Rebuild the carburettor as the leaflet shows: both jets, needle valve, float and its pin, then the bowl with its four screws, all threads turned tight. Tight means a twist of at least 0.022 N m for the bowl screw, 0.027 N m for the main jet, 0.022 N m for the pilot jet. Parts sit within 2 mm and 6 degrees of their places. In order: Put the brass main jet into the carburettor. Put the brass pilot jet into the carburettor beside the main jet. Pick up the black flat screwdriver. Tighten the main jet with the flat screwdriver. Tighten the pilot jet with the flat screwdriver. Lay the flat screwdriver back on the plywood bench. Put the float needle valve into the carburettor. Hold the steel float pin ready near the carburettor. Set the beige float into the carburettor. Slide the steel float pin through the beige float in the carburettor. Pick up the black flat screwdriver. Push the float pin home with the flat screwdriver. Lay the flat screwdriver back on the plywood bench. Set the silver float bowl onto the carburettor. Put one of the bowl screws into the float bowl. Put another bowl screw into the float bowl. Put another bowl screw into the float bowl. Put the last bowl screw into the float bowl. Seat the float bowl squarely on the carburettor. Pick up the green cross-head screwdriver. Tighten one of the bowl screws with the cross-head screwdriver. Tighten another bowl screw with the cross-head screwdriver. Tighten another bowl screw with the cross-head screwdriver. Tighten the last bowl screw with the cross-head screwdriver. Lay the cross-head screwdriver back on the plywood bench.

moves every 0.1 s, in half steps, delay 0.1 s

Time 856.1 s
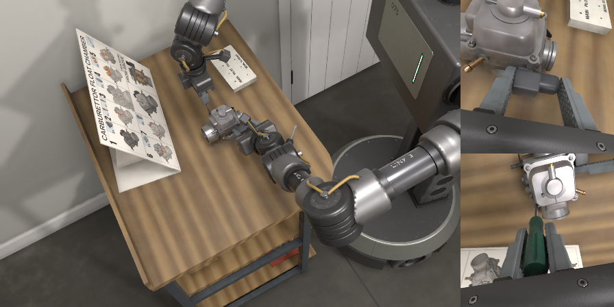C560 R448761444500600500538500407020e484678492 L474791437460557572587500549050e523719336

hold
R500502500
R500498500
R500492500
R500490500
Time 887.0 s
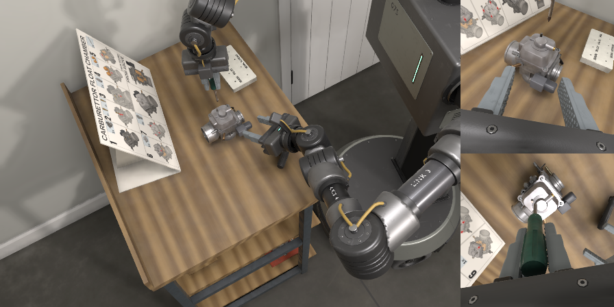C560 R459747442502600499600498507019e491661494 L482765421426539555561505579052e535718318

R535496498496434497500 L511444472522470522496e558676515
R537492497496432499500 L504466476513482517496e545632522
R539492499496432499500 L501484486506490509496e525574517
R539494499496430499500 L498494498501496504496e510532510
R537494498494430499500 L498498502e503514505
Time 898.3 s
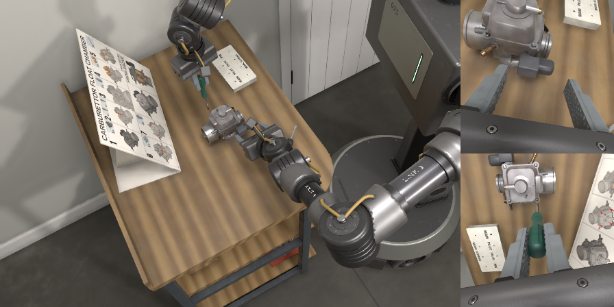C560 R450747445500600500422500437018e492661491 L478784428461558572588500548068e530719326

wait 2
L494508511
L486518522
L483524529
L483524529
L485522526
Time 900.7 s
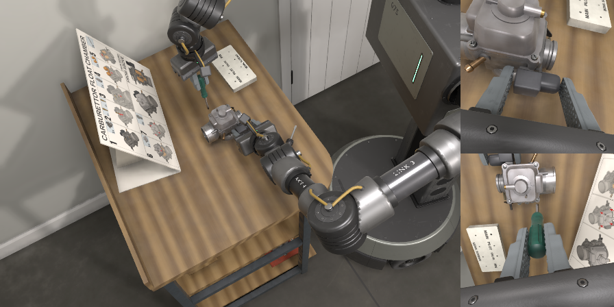C560 R450748445500600500422500437018e492661491 L474790436461558572588500548055e526725334

L500500500
L500500500500500502497
hold
hold
L500500500500498500500
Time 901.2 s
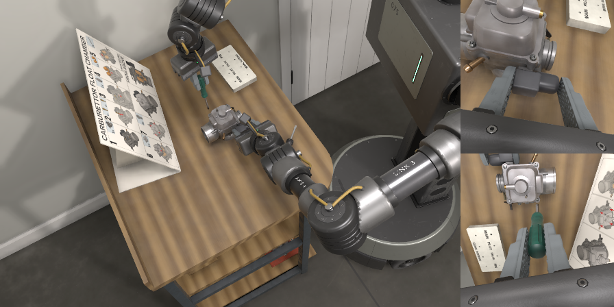C560 R450748445500600500422500437018e492661491 L474790436461557572588500548051e526725334

hold
hold
L500500500500500500490
L500500500500500500490
L500500500500500500490
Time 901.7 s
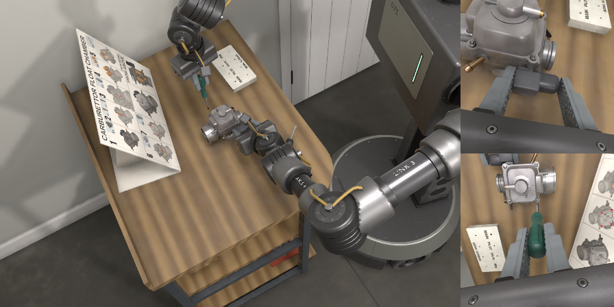C560 R450747445500600500422500437018e492661491 L474790436460557572588500548050e526725334

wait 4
R500512500500498500500
R500524498
R500530498500496500500
R500526498
R500516500
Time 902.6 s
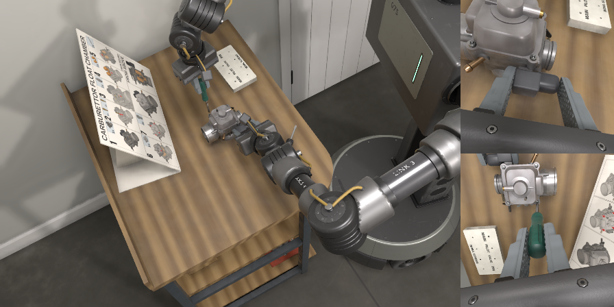C560 R450752444500600500424500436018e490664491 L474790436460557572588500548050e526725334

hold
R500502500
hold
hold
R500502500
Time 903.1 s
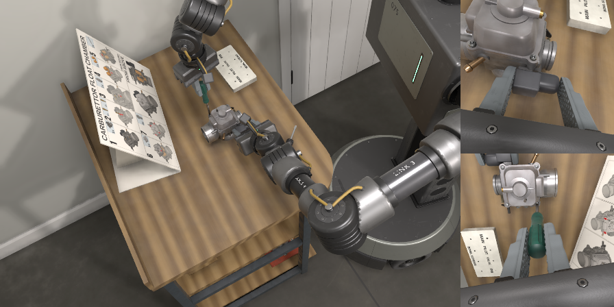C560 R450754444500600500424500436018e490665491 L474790436460557572588500548050e526725334

R500506500
R500508500
R500506500
hold
hold
R500506500500486500500
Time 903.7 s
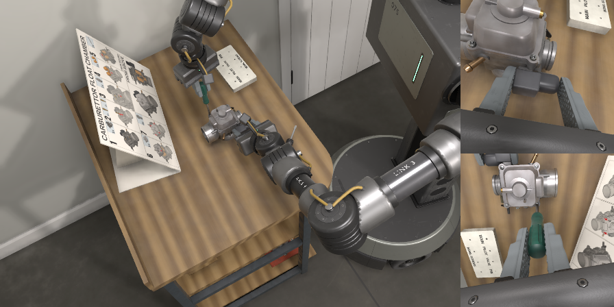C560 R450754444500600500424500436018e490665491 L474790436460557572588500548050e526725334

R500508500500472500500
R500508500500464500500
R500508500500464500500
R500508500500464500500
R500508500500464500500
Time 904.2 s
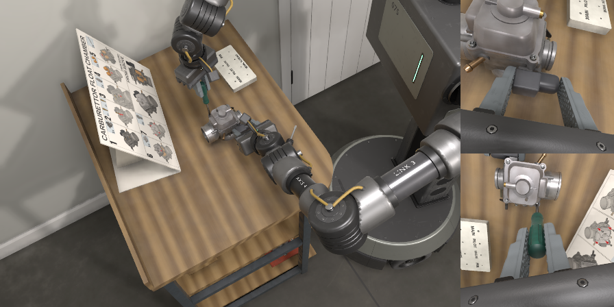C560 R450754444500600499438500422018e490664491 L474790436460557572587500549050e526725334

R500510500502464500500
R500500500500466500500
R502496500500476500500
R500498500
hold
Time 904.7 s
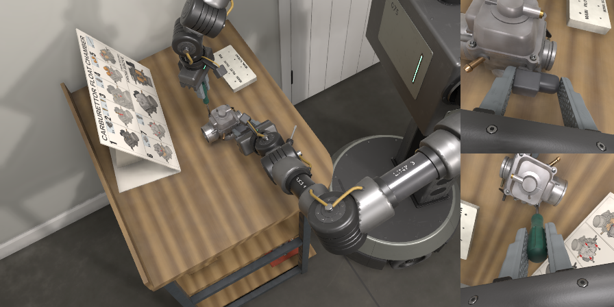C560 R450755444500600500462500408020e491663490 L474790436460557572588500548050e526725334

hold
hold
hold
R502500500500514500500
R502502500500526500500
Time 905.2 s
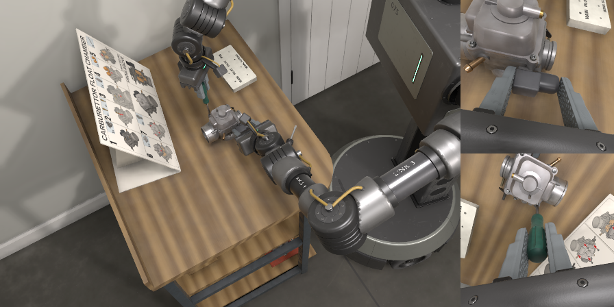C560 R450756444500600500459500409020e491663490 L474790436460557572588500548050e526725334

R500504500500532500500
R500502500500532500500
R500500500500534500500
R502500500500534500500
R500500500500534500500
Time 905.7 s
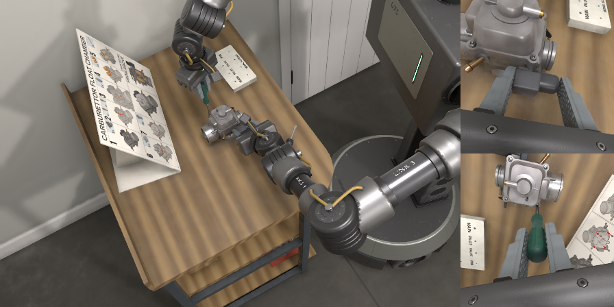C560 R450756444500600500436500423020e490665491 L474790436461557572588500548050e526725334

R500504500500532500500
R500502500500522500500
hold
R502498500
hold
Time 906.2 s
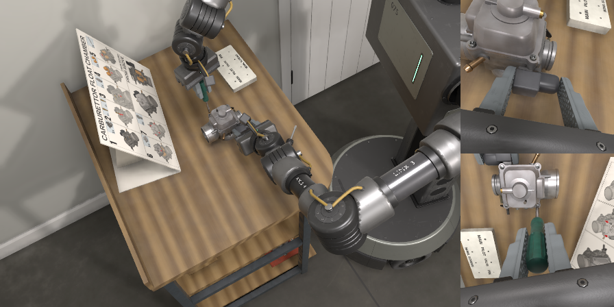C560 R450756444500600500425500434019e489666491 L474790436460557572588500548050e526725334

hold
R500488500500502500500
R504474503500508500500
R513464506500524500500
R522460514500542500500
R531464520500562500500
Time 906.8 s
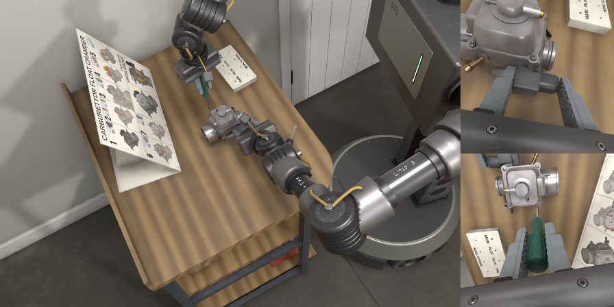C560 R452750446500600500416500446019e490663494 L474790436460557572588500548050e526725334

R537470523500576500500
R539498523500582498500
R539524523500580498500
R533538520500568498500
R524532514500550500500
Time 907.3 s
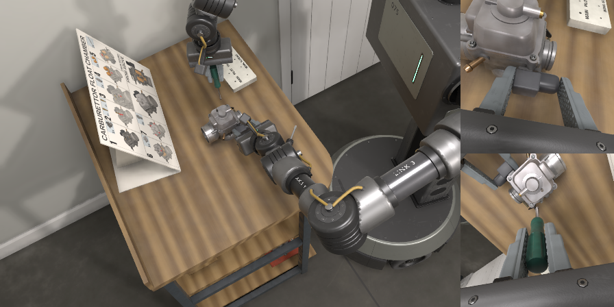C560 R460750450500600500400500502019e489664503 L474790436460557572587500548050e526725334

R513520506500528500500
hold
hold
hold
R502518500500498500500
R502532498500496500500
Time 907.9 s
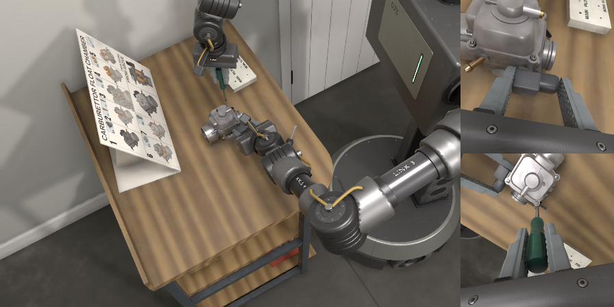C560 R462754452500600500402500519019e487667506 L474790436460557572588500548050e526725334

R502530498
hold
R500502500
R500500502
R500502502
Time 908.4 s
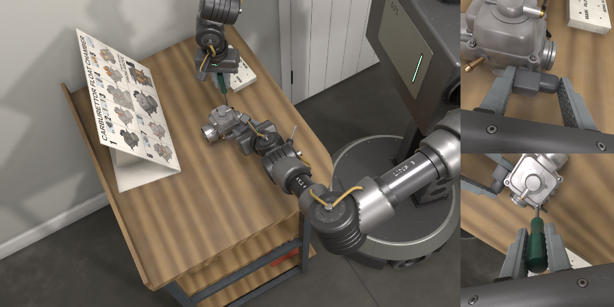C560 R463758451500600500401500517019e486670506 L474790436460557572588500548050e526725334

R500504500
R500506500
R500510500
R500510500
hold
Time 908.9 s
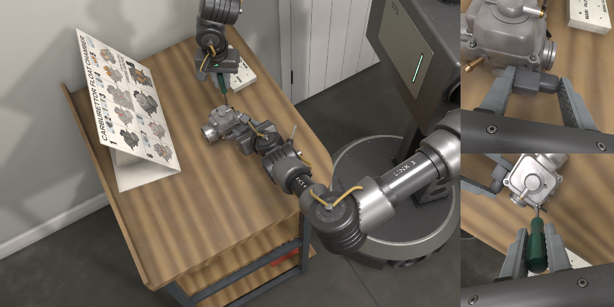C560 R463759452500600500401500517019e486670506 L474790436460557572587500549050e526725334

hold
R500502500
R500496498
R500494498
hold
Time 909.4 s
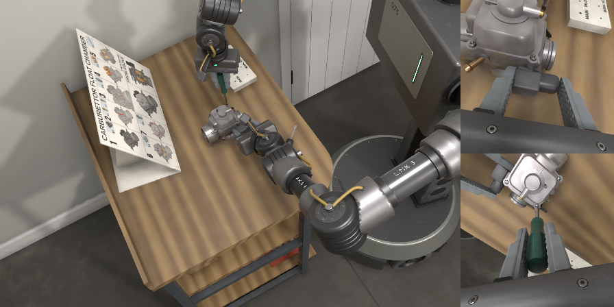C560 R463758451500600500401500517019e486670506 L474790436460557572587500549050e526725334

hold
R500500500
hold
R500504500
R500506500
R500508500
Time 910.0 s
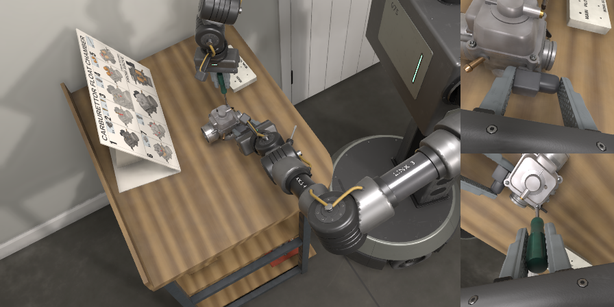C560 R463758451500600500401500517019e486670505 L474790436460557572588500548050e526725334

R500506500
hold
hold
R500504500498488500500
R500504500498474500500
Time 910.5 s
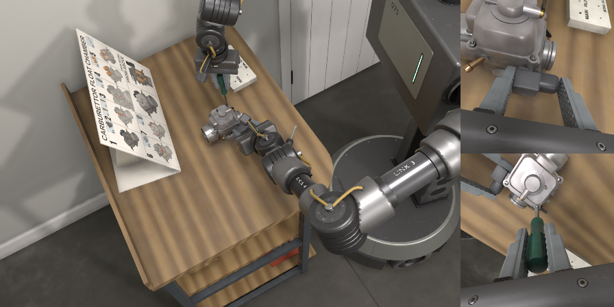C560 R463759451500600500401500517019e486671505 L474790436460557572587500548050e526725334

R500504500500466500500
R500504500500468500500
R500504500500478500500
hold
hold
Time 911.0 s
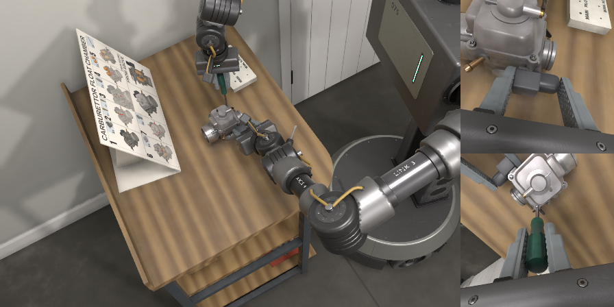C560 R463759451500600500400500495019e486670505 L474790436460557572587500549050e526725334

R500504500500486500500
R500504500500474500500e505492497
R500504500500476500500 Le498494502
hold
hold
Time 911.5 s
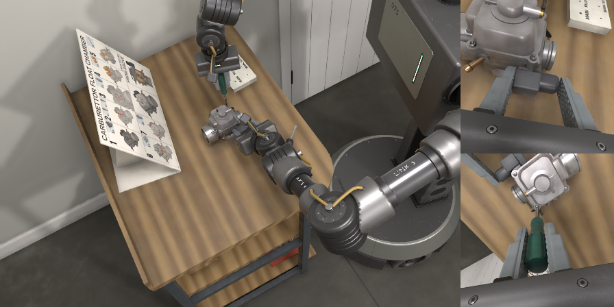C560 R463759451500600500401500483019e487668505 L474790436460557572587500549050e525725334

hold
hold
R500500500500502500500
R500494502500506500500
R500490502
R500488500
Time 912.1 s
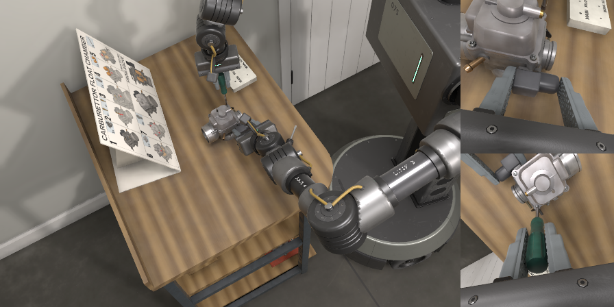C560 R463758452500600500401500486019e487668505 L474790436460557572588500548050e525725334

R500476500
R500466500
R500472500
hold
hold
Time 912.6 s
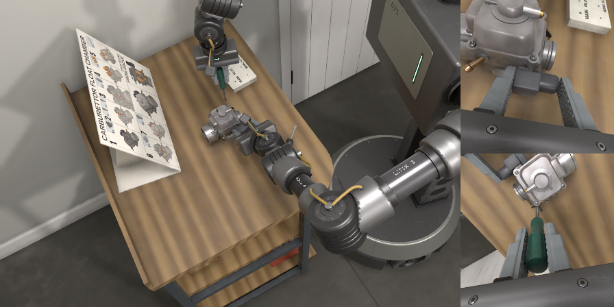C560 R463753451500600500401500486019e489665505 L474790436460557572588500548050e526725334

hold
R506492489500484500500
R514484478500466500500
R521484463500446500500
R527490454500436500500
R525496452498432500500
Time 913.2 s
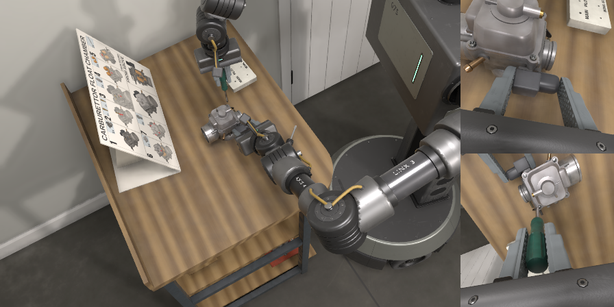C560 R465751447500600500408500461019e490662500 L474790436460557572587500548050e525725334

R524502456498436500500
R520512465500446498500
R517518473500460500500
R509514483500476500500
hold
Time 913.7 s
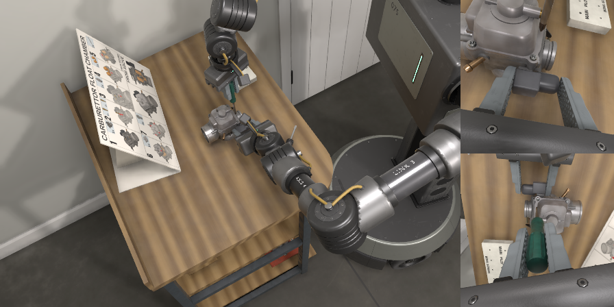C560 R470753437500600500435500424019e491662493 L474790436460557572587500548050e525725334

hold
hold
hold
R500518500500502500500
R500534500500504500500
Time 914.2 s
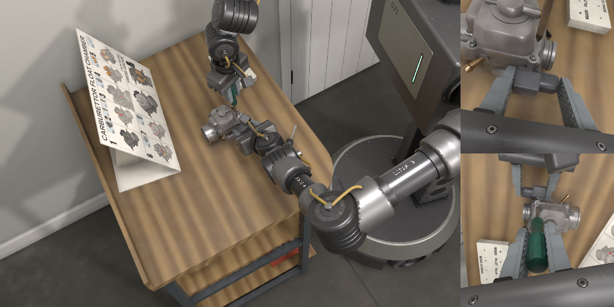C560 R470753437500600500436500423019e491662493 L474790436460557572588500548050e525725334

R502530500
R502512500
R500500500
R500500500
R500502500
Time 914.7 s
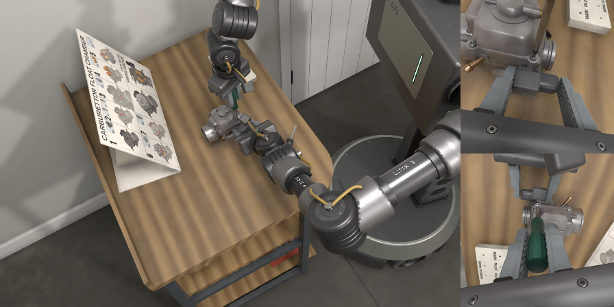C560 R470758437500600500435500424019e490665492 L474790436460557572587500548050e525725334

R500504500
R500506500
R500508500
R502506500
hold
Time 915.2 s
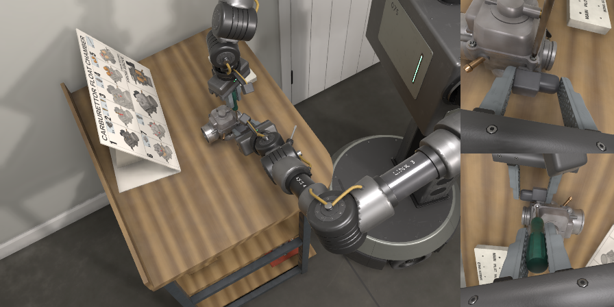C560 R470759437500600500435500424019e489665492 L474790436460557572588500548050e525725334

hold
hold
R500504500500488500500
R500506500500478500500
R500506500500470500500
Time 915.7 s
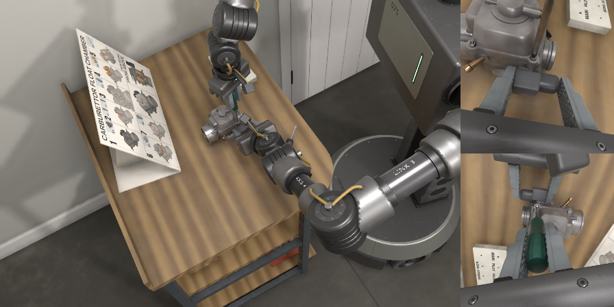C560 R471759437500600500440500420019e490665492 L474790436460557572587500548050e526725334

R500506500500470500500
R500506500500468500500
R500506500500468500500
R500506500500468500500e505492495
R500506500500470500500
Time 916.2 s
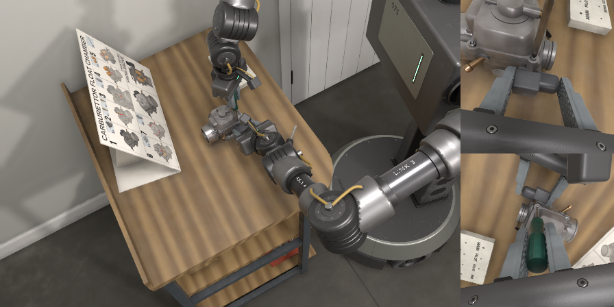C560 R471759437500600500458500409020e490664491 L474790436460557571587500549050e525725334

R500508502500480500500
hold
R500496500500498500500
R500498500
hold
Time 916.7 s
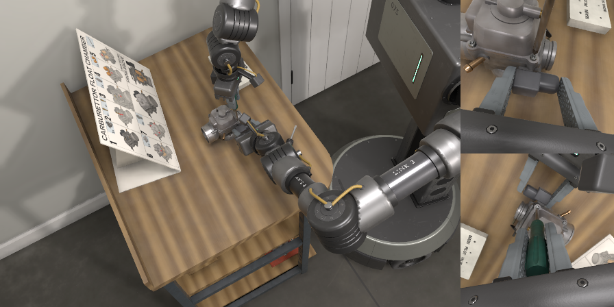C560 R470760437500600500470500405020e491663490 L474790436461558572587500548050e525725334

hold
L500500500500500502518
hold
hold
L500500500500500500500
hold
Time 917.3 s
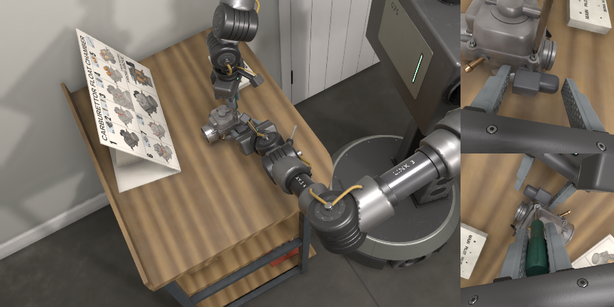C560 R470760437500600500470500405020e491663491 L474790436460557572588500548068e525725334

hold
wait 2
L509488483
R500496500 L518474469500500500472
R502478498 L524462458500498502500
R503460496 L524458460502494502500
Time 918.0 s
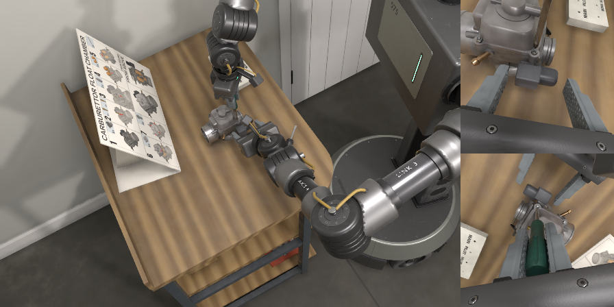C560 R470759437500600500470500405020e491662491 L476786431460557571587501549051e528721329

R504458491498504498500 L519452465503480507500
R504468480497512493500 L513442472506466511500
R508482457495526485500 L513424474513452521500e528508466
R511490437494538479500 L514408468520444526500e532526467
R514496433496538479500 L516402466527444531500e539568473
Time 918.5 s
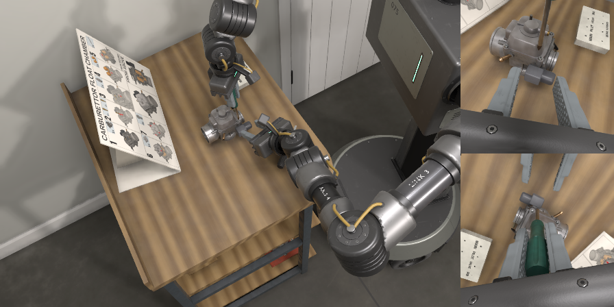C560 R472752431507600497459500409020e493660489 L480773424438548561572505569040e534720321

R510498443497532483500 L518406469531450532500
R506500465498520489500 L515424472528460527500
L510444475520470522500
L503468484512482514500
hold
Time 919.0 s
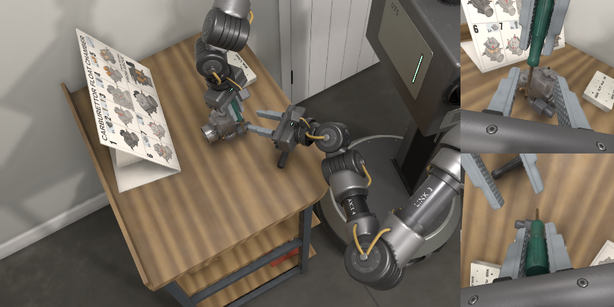C560 R473752422516598493442504418020e492666482 L484754417412521542543500590040e546750320

hold
hold
hold
R502498500 L484502507
L471504513
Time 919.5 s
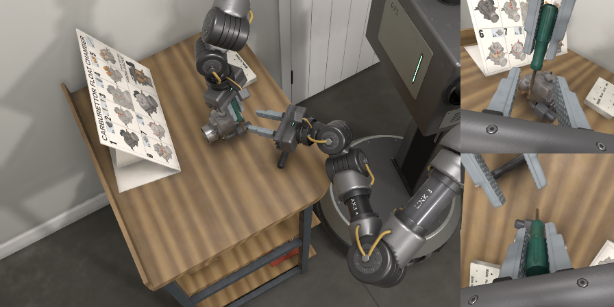C560 R473752422516598493442503418020e492666482 L483754417411520541542500591040e547752321

L458506519502500500500
L456510519
L460510517
L467508514
L482504509
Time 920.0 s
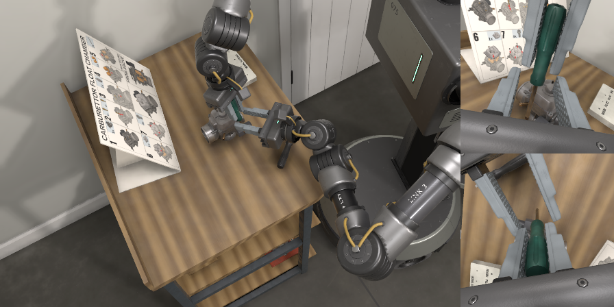C560 R473752422516598493442503418020e492666482 L473756421411519541542499591040e541748325

hold
L500500500
L500500500500498500460
hold
hold
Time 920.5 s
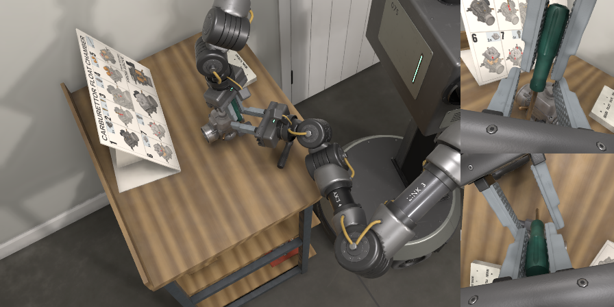C560 R473752422516598493442503418020e492666482 L472756422411519541541499591038e540748326

hold
hold
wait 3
R500500500500500500518
hold
hold
